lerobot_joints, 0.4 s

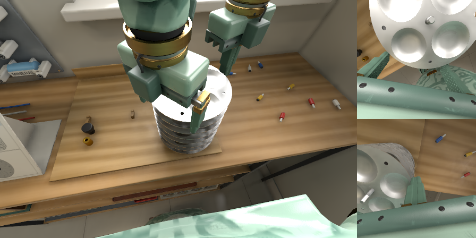R joints 121 42 -86 115 -113 122 9, 436 -164 220, 0 -1 -100, 40 -92 1, 0. L joints 147 9 -104 114 151 -82 71, 346 -20 218, 3 -1 -100, -71 -70 -1, 110. Torso joints 237. Base. Camera 180 -12 438, 54 -9 -84, -17 -99 0
{"right_j1.pos": 121.0, "right_j2.pos": 42.2, "right_j3.pos": -86.5, "right_j4.pos": 115.1, "right_j5.pos": -113.1, "right_j6.pos": 122.3, "right_j7.pos": 8.9, "right_grip.pos": 0, "left_j1.pos": 146.7, "left_j2.pos": 8.5, "left_j3.pos": -104.3, "left_j4.pos": 113.6, "left_j5.pos": 151.2, "left_j6.pos": -81.7, "left_j7.pos": 70.7, "left_grip.pos": 100, "t1.pos": 237.3, "forward.pos": 0.0, "left.pos": 0.0, "turn_left.pos": 0.0}

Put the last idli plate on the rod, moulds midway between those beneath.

{"right_j1.pos": 120.6, "right_j2.pos": 43.1, "right_j3.pos": -86.4, "right_j4.pos": 115.3, "right_j5.pos": -112.9, "right_j6.pos": 121.6, "right_j7.pos": 7.9, "right_grip.pos": 0, "left_j1.pos": 145.5, "left_j2.pos": 9.8, "left_j3.pos": -103.1, "left_j4.pos": 115.0, "left_j5.pos": 149.4, "left_j6.pos": -81.5, "left_j7.pos": 70.9, "left_grip.pos": 100, "t1.pos": 237.4, "forward.pos": 0.0, "left.pos": 0.0, "turn_left.pos": 0.0}
